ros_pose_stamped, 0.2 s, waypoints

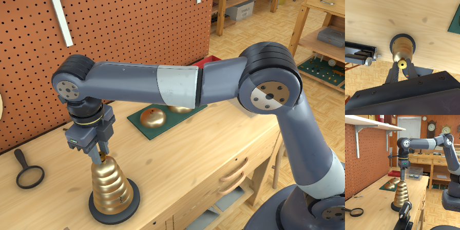R 462 375 219, 1 1 -100, 47 -88 0, 23. Base. Camera 29 487 715, 58 -46 -67, -63 -77 -2
pose: {position: {x: 0.4619, y: 0.3747, z: 0.2194}, orientation: {x: -0.970, y: -0.241, z: -0.005, w: 0.003}}
gripper: {position: 0.0233}
base: {forward: 0.0000, left: 0.0000, turn_left: 0.000}

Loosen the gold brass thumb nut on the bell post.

pose: {position: {x: 0.4627, y: 0.3745, z: 0.2196}, orientation: {x: -0.965, y: -0.261, z: -0.007, w: 0.000}}
gripper: {position: 0.0163}
base: {forward: 0.0001, left: 0.0000, turn_left: 0.000}
